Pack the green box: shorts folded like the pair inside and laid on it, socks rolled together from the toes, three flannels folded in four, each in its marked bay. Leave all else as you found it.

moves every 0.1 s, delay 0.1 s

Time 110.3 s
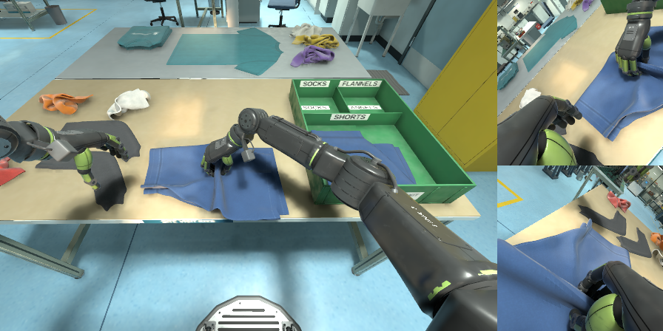C550 R477633355498600500400498495017t516536622i520566624m504570624r487568622l473569609e556582307 L419595327500600500474500403080t515501625i521406625m504406625r487405622l472406607e367555243 E500550

Rt499482502i501510501m500507501r500509499l500510500
Rt500483502i500510501m500507501r500508499
Rt500485501i500508501m500506501
Rt500487501r500502500
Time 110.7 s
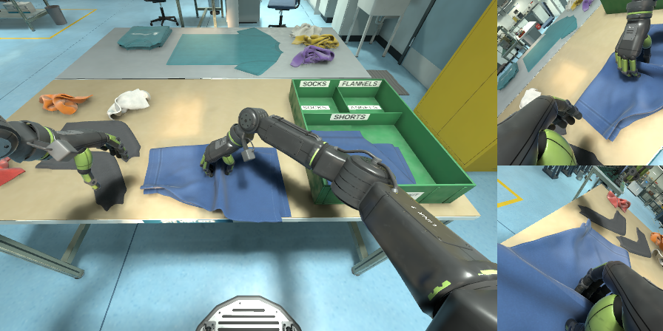C550 R477633355498600500400498495037t515523624i521575625m504575625r487576621l472578610e556582307 L419595327500600500474500403080t515501625i521406625m504406625r487405622l472406607e367555243 E500550

Ri500504500
Rt500497500i500501499r500496500l500496500
Rt501512499i500494499m500498500r500494500l500495500
Rt502526495i500487498m500494499
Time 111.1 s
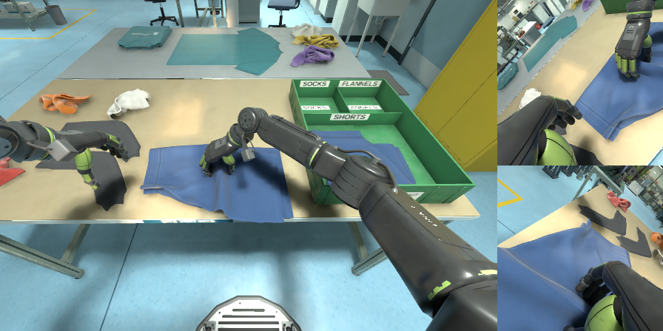C550 R477633355498600500400498495048t515515624i521578625m504578625r487576621l472577610e556582307 L419595327500600500474500403080t515501625i521406625m504406625r487405622l472406607e367555243 E500550

Rt503537489i500481496m500490497
Rt503533488i499482496m500490498r500498500l500498500
Rt502517494m500492499r500496500l500495500
Rt500503500i500493499r500495500l500494500
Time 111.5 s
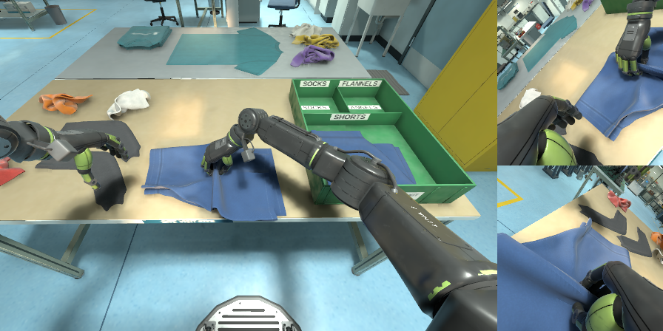C550 R477633355498600500400498495006t517545617i521565623m504568623r487571621l472573610e556582307 L419595327500600500474500403080t515501625i521406625m504406625r487405622l472406607e367555243 E500550

Rt500500501i500494499m500497500r500494500l500494500
Rt500497502i500496500m500498501r500495500l500495500
Rt500501501i500494500m500497501r500496500
Rm500497500r500497500l500498500
Rt501513495i500489497m500494499r500497500l500498500
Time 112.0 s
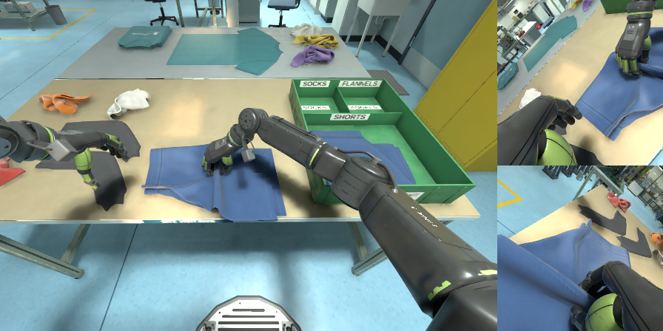C550 R477633355498600500400498495008t516541621i521563624m504566624r487564622l472565610e556582307 L419595327500600500474500403080t515501625i521406625m504406625r487405622l472406607e367555243 E500550

Rt502518492i500486495m500492498r500496500l500497500
Rt503522489i499484494m500491497
Rt503523489i499483494m501491497l500498500
Ri499482494r500497499
Rt503523488i500481493m501491497r500496499l500498500
Rt503523488m500490497
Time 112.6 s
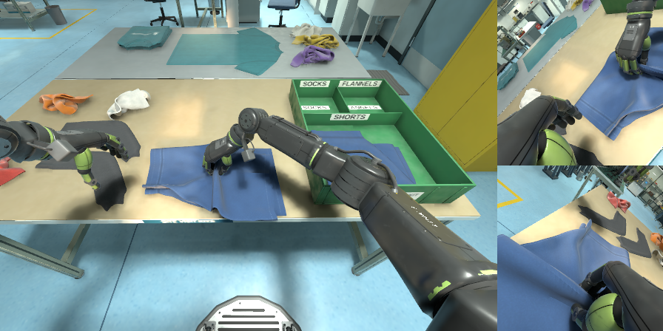C550 R477633355497600500400497495004t517544620i520563625m504564625r487562622l472562610e556582307 L419595327500600500474500403080t515501625i521406625m504406625r487405622l472406607e367555243 E500550

hold
Rt502524487m500490496r501496499
Ri499480492m500490496l501499500
hold
hold
Rt502524487
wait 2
R502495499m501490496
R502486499e503490504
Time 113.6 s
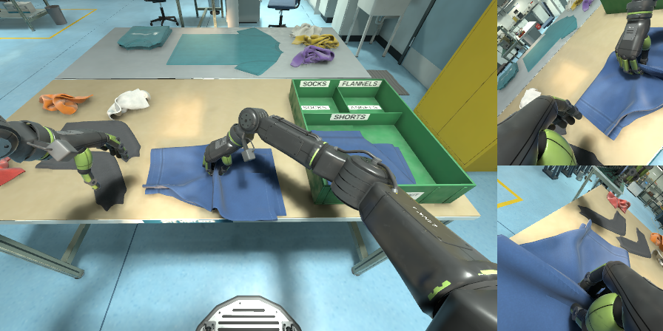C550 R477633355497600500400497495004t518544621i523562625m504563625r487561622l473560610e556582307 L419595327500600500474500403080t515501625i521406625m504406625r487405622l472406607e367555243 E500550

R502480499
R502477498m500490496
R501476498
R501477499
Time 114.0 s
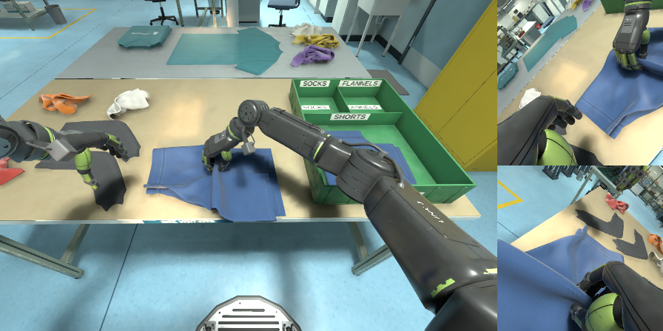C550 R477627354498600500400498495003t518544621i523562625m505562625r487560622l473560610e558578308 L419595327500600500474500403080t515501625i521406625m504406625r487405622l472406607e367555242 E500550

R501477499t502525487r500497500l500499500
R501478500
R500478500
R500477499i497479492m500490496r500497499
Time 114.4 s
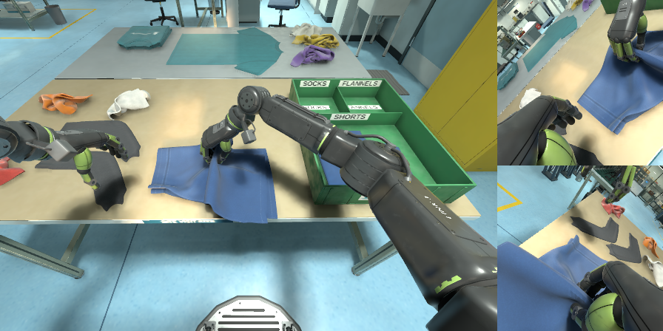C550 R478617355498600500400498495003t518544621i523563625m504562625r487560623l473559610e559574310 L419595327500600500474500403080t515501625i521406625m504406625r487405622l472406607e367555243 E500550

R501477498
R501479499r500497499
R501487499t502525486m501490496
R501494499i499478492r501497499l500499500
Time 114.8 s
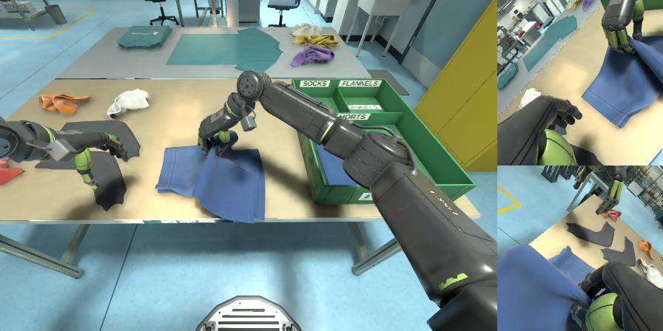C550 R478609354498600500400498495003t517544621i521563625m504562625r487559623l473559610e559570311 L419595327500600500474500403080t515501625i521406625m504406625r487405622l472406607e367555243 E500550

hold
Rt502526486m500489496
Rr500497499
Ri499478491
R502499499r500497499l500499500
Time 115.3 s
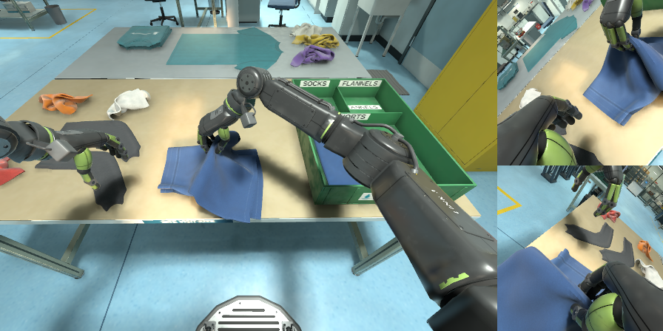C550 R477607354498600500400498495003t517544621i521562626m504561625r487558622l473558610e559570311 L419595327500600500474500403080t515501625i521406625m504406625r487405622l472406607e367555243 E500550

R503499499t502527485r500497499
hold
hold
hold
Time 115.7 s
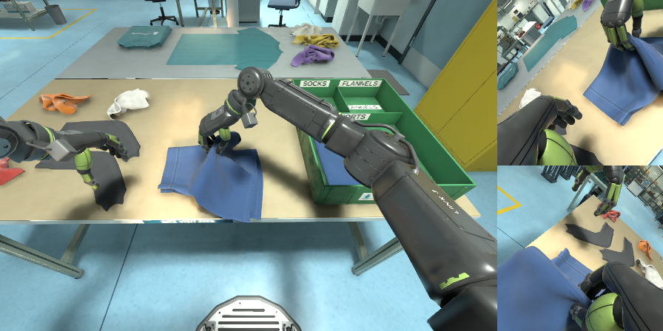C550 R478607354498600500400498495003t517544621i521562626m503561625r487558622l473557610e559570311 L419595327500600500474500403080t515501625i521406625m504406625r487405622l472406607e367555243 E500550

hold
R501486499
R501474499500500501500
R501468499e501482503
R502469499500500501500
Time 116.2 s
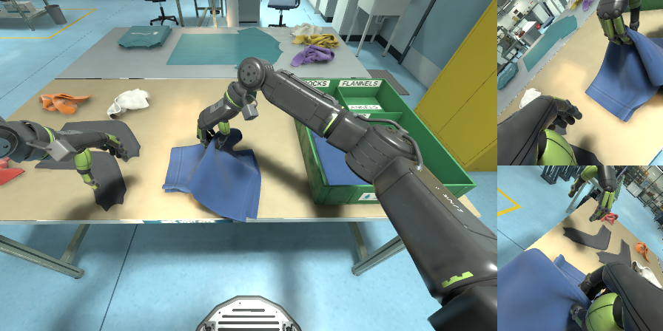C550 R478602354498600500400498495003t517544621i521562626m503561625r487558622l473557610e560567311 L419595327500600500474500403080t515501625i521406625m504406625r487405622l472406607e367555242 E500550

R502469499500500501500
R501469499500500502500
R501469499
R501470499500500501500
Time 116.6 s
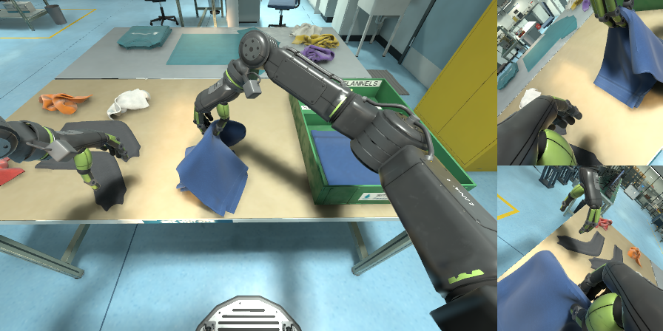C550 R478589355496600500400496495003t517544621i521562626m503561625r487558622l473557610e560561313 L419595327500600500474500403080t515501625i521406625m504406625r487405622l472406607e367555242 E500550

R503470499500500503500
R505472499500500504500
R507472499500500504500
R506472498500500504500i499477491m501489495
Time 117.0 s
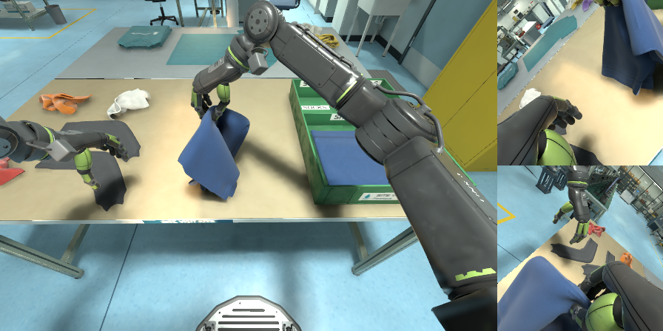C550 R479576355492600500401492495003t517544621i521563626m503561625r487558622l473557610e560556313 L419595327500600500474500403080t515501625i521406625m504406625r487405622l472406607e367555242 E500550

R506472499500500504500e503488500
R506472499499500504500e503488500
R506472499499500504500e502488499
R506474499500500504500r501497499e502491499
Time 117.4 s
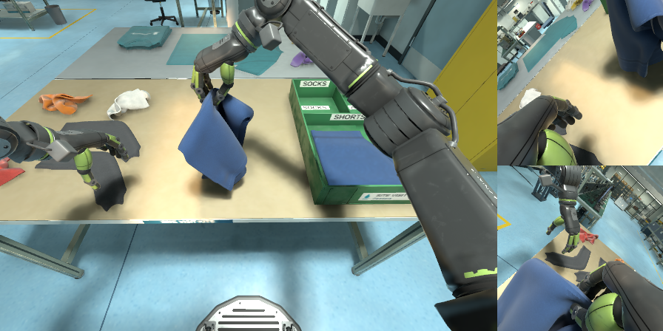C550 R481565354486599499401486495003t518543621i523562626m504561625r487558622l473557610e562551313 L419595327500600500474500403080t515501625i521406625m504406625r487405622l472406607e367555242 E500550

R504483499e501493499
hold
hold
hold
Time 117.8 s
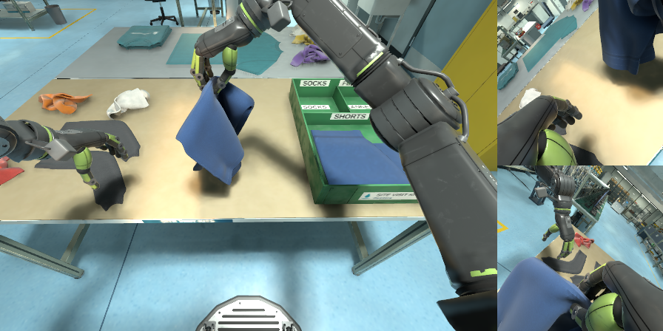C550 R482559355483599499402483494003t518543621i523562626m504561625r487557622l473557610e563548313 L419594327500600500474500403080t515501625i521406625m504406625r487405622l472406607e367555243 E500550

hold
hold
hold
hold
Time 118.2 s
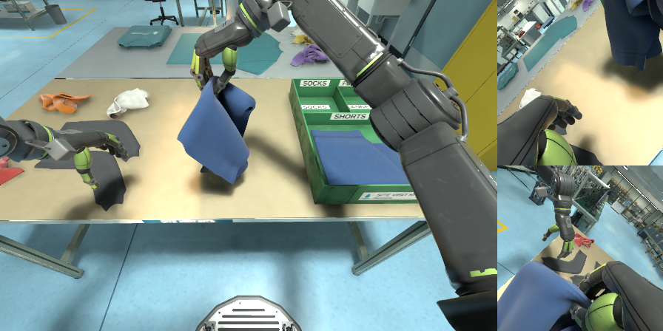C550 R482559354483599499402483494003t518544621i523562626m504561625r487557622l473557610e563548313 L419594327500600500474500403080t515501625i521406625m504406625r487405622l472406607e367555242 E500550

hold
hold
hold
hold
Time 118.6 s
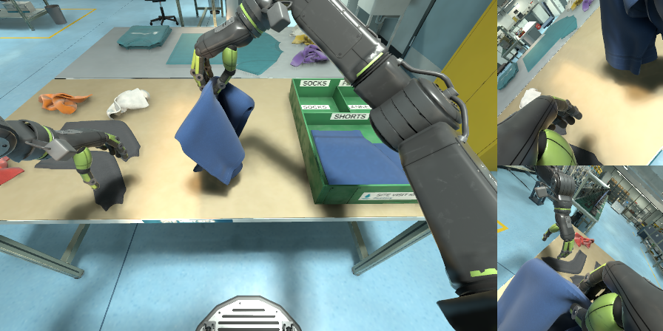C550 R482559355483599499402483495003t518543621i523562626m504561625r487557622l473557610e563548313 L419594327500600500474500403080t515501625i521406625m504406625r487405622l472406607e367555242 E500550

hold
hold
hold
hold
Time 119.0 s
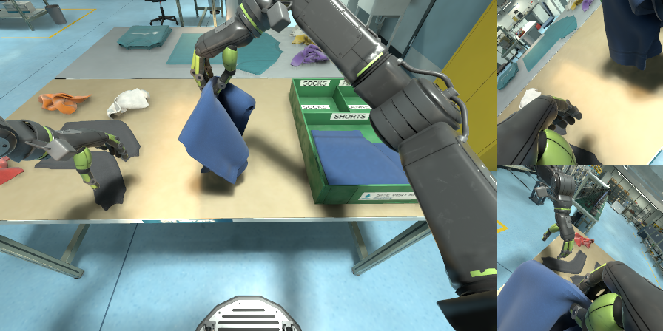C550 R482559355483599499402483495003t518544621i523562626m504561625r487557622l473557610e563548313 L419594327500600500474500403080t515501625i521406625m504406625r487405622l472406607e367555242 E500550

hold
hold
hold
hold
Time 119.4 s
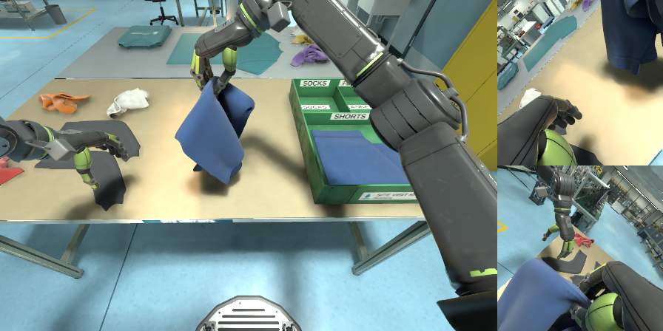C550 R482559355483599499402483495003t518543621i523562626m504561625r487557622l473557610e563548313 L419594327500600500474500403080t515501625i521406625m504406625r487405622l472406607e367555242 E500550

hold
hold
R502498499500501501500
R503498503500506501500
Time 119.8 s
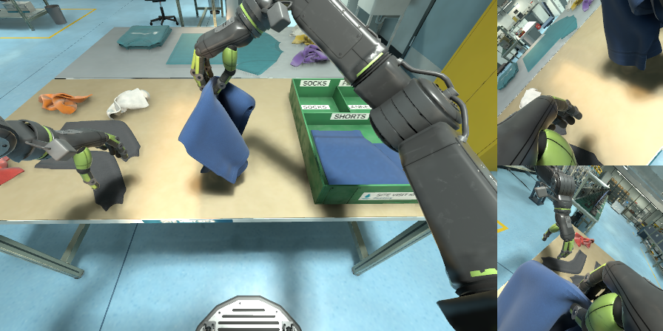C550 R482559355483599499402483495003t518544621i523562626m504561625r487557622l473557610e563548313 L419594327500600500474500403080t515501625i521406625m504406625r487405622l472406607e367555242 E500550

R505498508500512501500
R506498510500514501500
R507499510500514500500
R507499510501514500500
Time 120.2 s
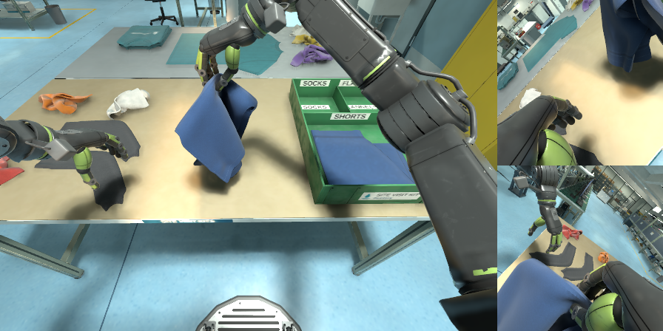C550 R483559358482598502402482511003t518543621i523562626m504561625r487557622l473557610e566548313 L419594327500600500474500403080t515501625i521406625m504406625r487405622l472406607e367555243 E500550

R506498509501515501500
R506498509501515501500
R506498509500514501500
R506498510500514501500
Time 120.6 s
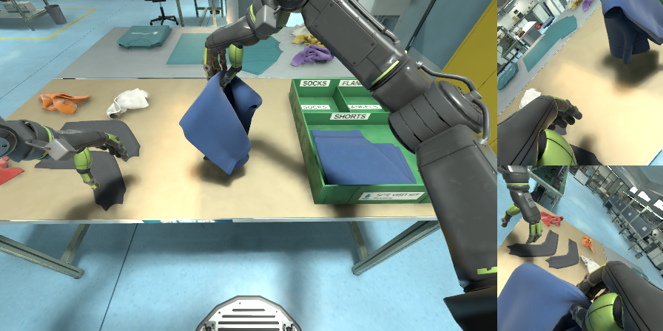C550 R486559363482598507407481532003t517543621i523562626m504561626r487557622l473557610e570548312 L419594327500600500474500403080t515501625i521406625m504406625r487405622l472406607e367555242 E500550

R506498510501514501500
R505498510501514500500
R506498510501515500500t503528485
R506498510501515501500
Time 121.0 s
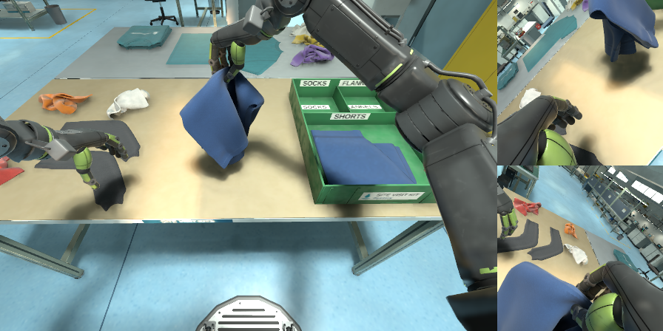C550 R487559368483598510415480548003t516543621i523562626m504562626r487557622l473557610e572547311 L419594327500600500474500403080t515501625i521406625m504406625r487405622l472406607e367555242 E500550

R506498509500514501500
R505498508500514500500e501491499
R504498508501515500500m501488495
R504498507501515500500
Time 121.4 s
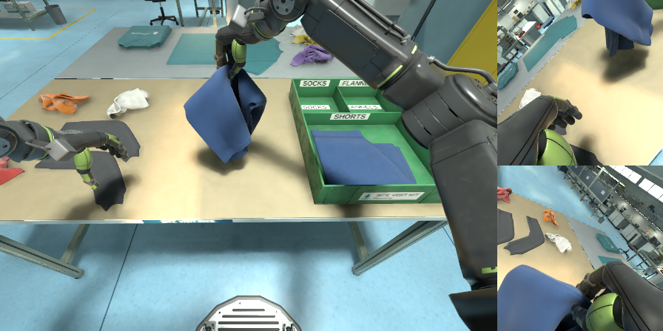C550 R489559372485598514427479565003t516543621i523562626m504562626r487557622l473557610e574545311 L419594327500600500474500403080t515501625i521406625m504406625r487405622l472406607e367555242 E500550

R504498507500514500500l500499500
R503497507500514500500m500487494r500497499
R503498507500515500500
R504498507500515500500
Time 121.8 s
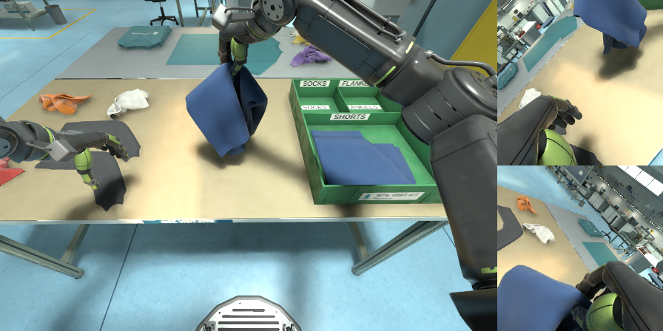C550 R491560376488598517443479579003t515543622i523561626m505562626r487557622l473556610e572543311 L419595327500600500474500403080t515501625i521406625m504406625r487405622l472406607e367555242 E500550

R504498507501515500500
R504498507501514499500
R504498507500514499500
R504498507500515500500
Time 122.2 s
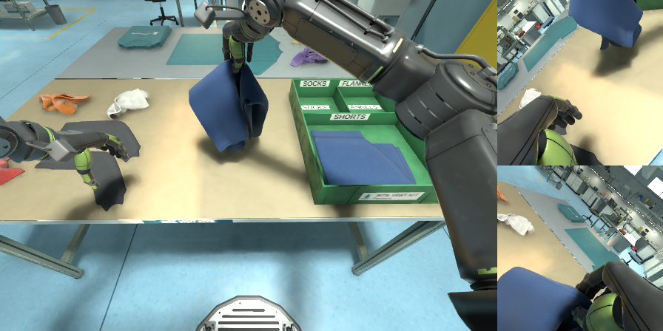C550 R492559381492598520464479591003t514543622i523561626m504562626r487557622l473556610e569541311 L419595327500600500474500403080t515501625i521406625m504406625r487405622l472406607e367555242 E500550

R503498507500515500500
R503498507500515500500
R503498507501514500500
R504498507501514500500
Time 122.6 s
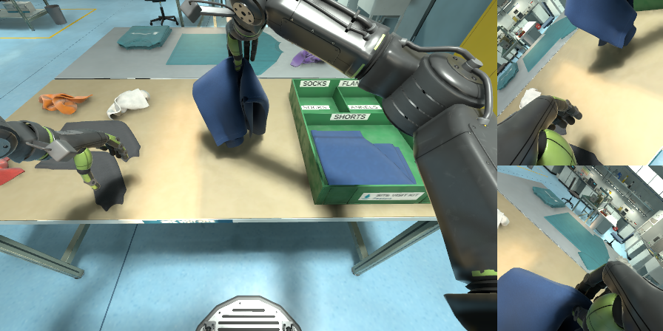C550 R493560384497598520485479597003t513543622i523561626m504562626r487557622l473556610e563539312 L419595327500600500474500403080t515501625i521406625m504406625r487405622l472406607e367555242 E500550

R504498506500514500500
R502498503500509500500
hold
R502498499
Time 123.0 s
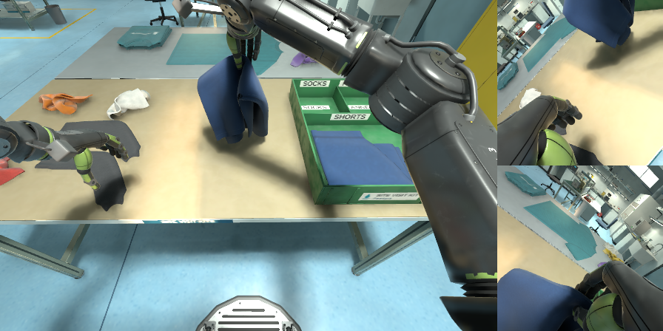C550 R494560387500598521500479598003t513543622i523561626m504562626r487557622l473556610e558537312 L419595327500600500474500403080t515501625i521406625m504406625r487405622l472406607e367555242 E500550

hold
hold
hold
hold
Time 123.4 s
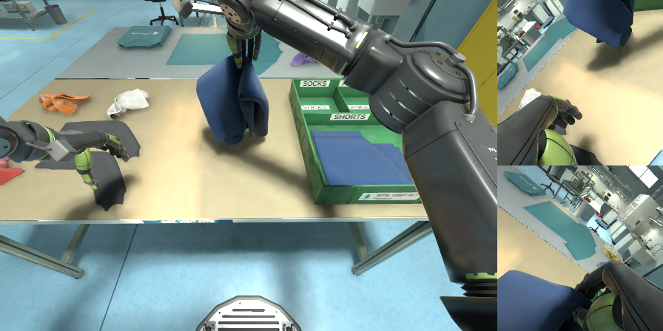C550 R494560387500598521500479598003t513543622i523561626m504562626r487557622l473556610e558537312 L419595327500600500474500403080t515501625i521406625m504406625r487405622l472406607e367555242 E500550

hold
hold
hold
hold
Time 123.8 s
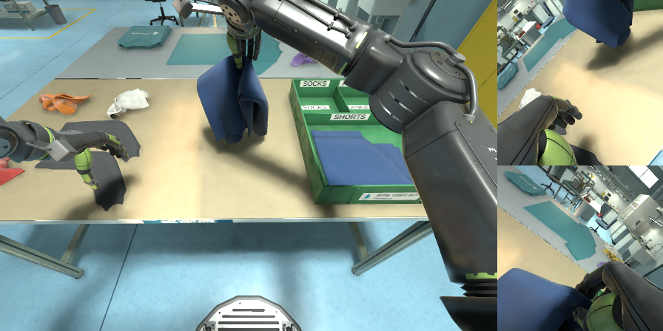C550 R494560387500598521500479598003t513543622i523561626m504562626r487557622l473556610e558537312 L419595327500600500474500403080t515501625i521406625m504406625r487405622l472406607e367555242 E500550

hold
hold
hold
hold
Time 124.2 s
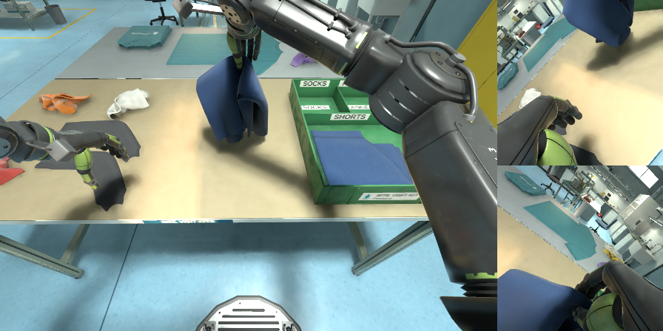C550 R494560387500598521500479598003t513543622i523561626m504562626r487557622l473556610e558537312 L419595327500600500474500403080t515501625i521406625m504406625r487405622l472406607e367555242 E500550

hold
hold
hold
hold
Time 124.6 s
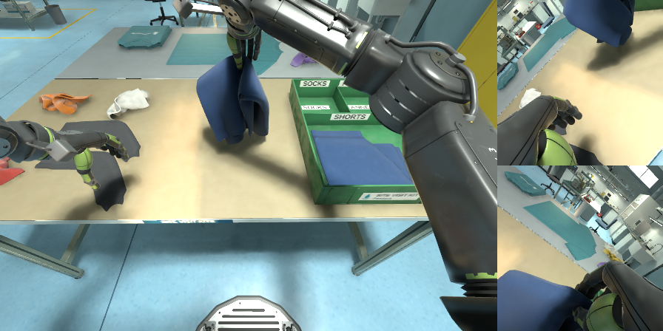C550 R494560387500598521500479598003t513543622i523561626m504562626r487557622l473556610e558537312 L419595327500600500474500403080t515501625i521406625m504406625r487405622l472406607e367555242 E500550

hold
hold
hold
hold
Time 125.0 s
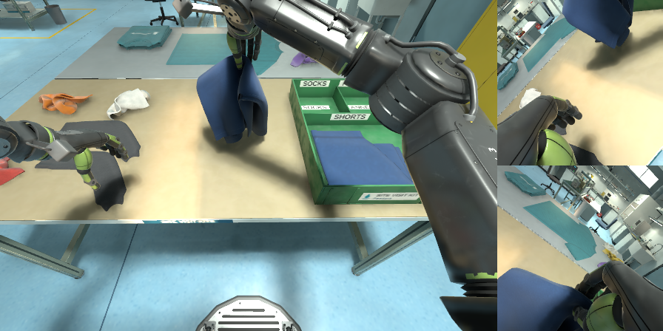C550 R494560387500598521500479598003t513543622i523561626m504562626r487557622l473556610e558537312 L419595327500600500474500403080t515501625i521406625m504406625r487405622l472406607e367555242 E500550

hold
hold
hold
hold
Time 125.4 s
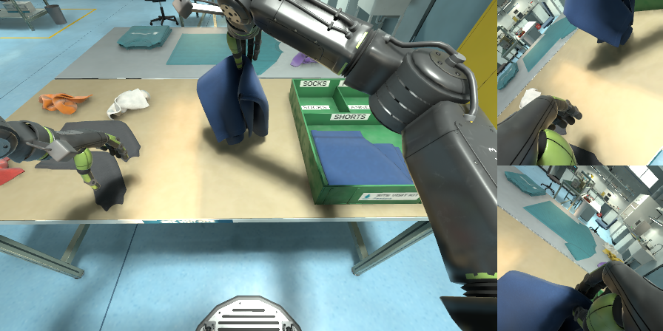C550 R494560387500598521500479598003t513543622i523560626m504562626r487557622l473556610e558537312 L419595327500600500474500403080t515501625i521406625m504406625r487405622l472406607e367555242 E500550

hold
hold
hold
hold
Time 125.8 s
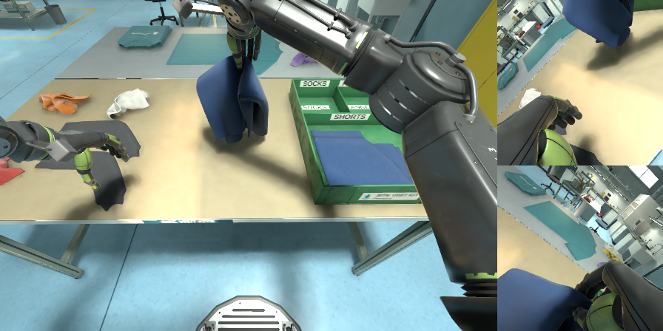C550 R494560387500598521500479598003t513543622i523561626m504562626r487557622l473556610e558537312 L419595327500600500474500403080t515501625i521406625m504406625r487405622l472406607e367555242 E500550

hold
L506489517499499494500t500501500i500499500m500499500r500499500l500497499
L511480535497499488500t500502500i500498500m500498500r500498500
L513477542496500486500l500497499
